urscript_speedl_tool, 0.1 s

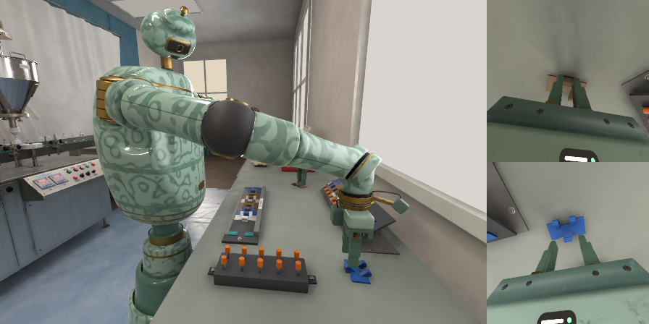R 239 322 463, 1 100 1, -18 1 -98, 42. L 288 347 1096, -1 100 0, 50 0 -86, 18. Base. Camera 365, 0 21 98, 100 2 0

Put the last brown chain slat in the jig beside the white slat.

speedl(in_tool([0.000, 0.000, 0.000, 0.00, 0.00, 0.00]), a=5) # right
rq_move(159) # right
speedl(in_tool([-0.033, 0.012, -0.057, 0.00, -0.01, 0.09]), a=5) # left
rq_move(230) # left
set_base([0.000, 0.000, 0.00])
